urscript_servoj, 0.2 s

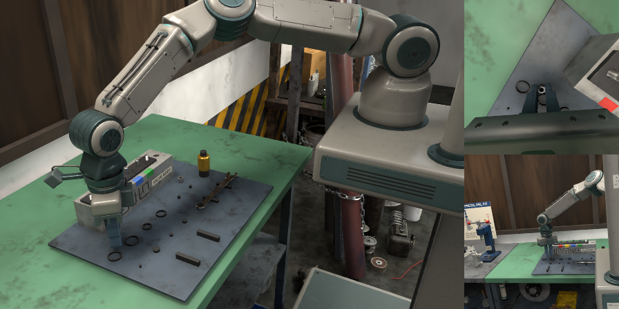R joints -26 74 47 68 -54 59 -141, 471 505 30, -1 -1 -100, 64 -77 0, 12. Torso joints 591. Base. Camera -16 968 556, 40 -79 -47, -89 -45 0
servoj([-0.4618, 1.2963, 0.8177, 1.1930, -0.9422, 1.0261, -2.4663])
rq_move(227)
set_torso([0.591])
set_base([0.000, 0.000, 0.0000])

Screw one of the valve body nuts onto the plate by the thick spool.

servoj([-0.4604, 1.2894, 0.8202, 1.1954, -0.9389, 1.0308, -2.4668])
rq_move(254)
set_base([0.000, 0.000, -0.0001])
